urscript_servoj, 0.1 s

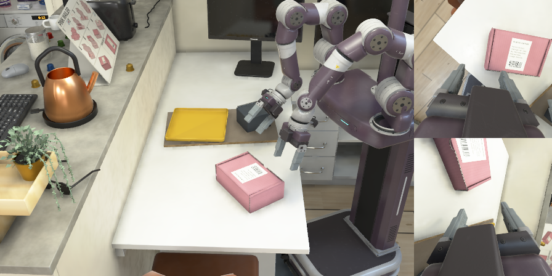R joints 4 5 66 121 -12 -64 -92, 381 -159 169, 79 13 -60, 59 10 80, 80. L joints -17 -17 73 88 -21 20 44, 395 123 194, 31 3 -95, 15 -99 1, 80. Torso joints 709. Base. Camera 1055 1250 1164, -27 -79 -56, -93 35 -5
servoj([0.0638, 0.0951, 1.1469, 2.1054, -0.2086, -1.1224, -1.6090]) # right
rq_move(37) # right
servoj([-0.2939, -0.2919, 1.2768, 1.5418, -0.3713, 0.3575, 0.7721]) # left
rq_move(37) # left
set_torso([0.709])
set_base([0.000, 0.000, 0.0000])

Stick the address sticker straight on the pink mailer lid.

servoj([0.0562, 0.0788, 1.1256, 2.1249, -0.1733, -1.0905, -1.6159]) # right
servoj([-0.2807, -0.2888, 1.2501, 1.5670, -0.3806, 0.3607, 0.7697]) # left
set_base([0.000, 0.000, -0.0001])
